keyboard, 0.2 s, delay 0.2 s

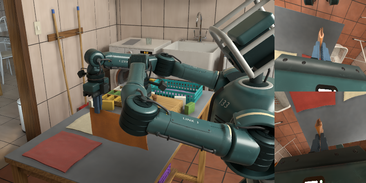R -160 456 1017, 0 100 0, 44 -1 90, 5. L 3 457 934, 1 100 0, -44 0 -90, 6. Base. Camera 693, 0 35 94, 100 1 0

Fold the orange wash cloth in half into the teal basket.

R> x3 B -1 -4 0.0
